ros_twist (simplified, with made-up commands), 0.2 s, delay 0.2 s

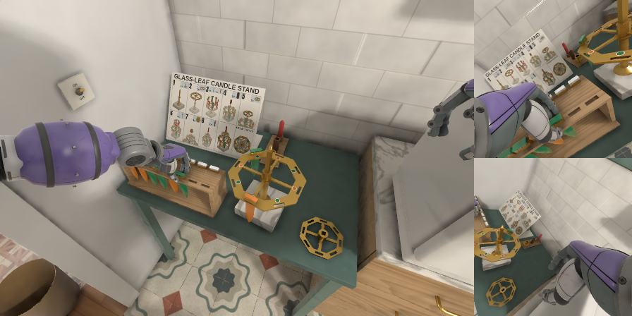R 439 -300 1172, -1 0 -100, 97 25 -1, 41, tips 15 19 124, 24 75 125, 6 75 125, -10 40 66. L 531 252 888, 0 0 -100, -97 26 0, 27, tips 15 -25 125, 24 -68 126, 6 -67 125, -10 -40 66. Base. Camera 123 12 1400, 70 10 -71, 14 -99 0

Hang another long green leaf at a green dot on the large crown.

right_twist: {linear: {x: 0.000, y: 0.000, z: 0.000}, angular: {x: 0.00, y: 0.00, z: 0.00}}
right_gripper: {position: 0.041}
right_thumb: {thumb_x: 0.000, thumb_y: 0.000, thumb_z: 0.000}
right_index: {index_x: 0.000, index_y: 0.000, index_z: 0.000}
right_middle: {middle_x: 0.000, middle_y: 0.000, middle_z: 0.000}
right_ring: {ring_x: 0.000, ring_y: 0.000, ring_z: 0.000}
left_twist: {linear: {x: 0.000, y: 0.000, z: 0.000}, angular: {x: 0.00, y: 0.00, z: 0.00}}
left_gripper: {position: 0.010}
left_thumb: {thumb_x: 0.000, thumb_y: -0.019, thumb_z: 0.000}
left_index: {index_x: 0.000, index_y: 0.020, index_z: 0.001}
left_middle: {middle_x: 0.000, middle_y: 0.024, middle_z: 0.000}
left_ring: {ring_x: 0.000, ring_y: 0.000, ring_z: 0.000}
cmd_vel: {linear: {x: 0.000, y: 0.000}, angular: {z: 0.00}}
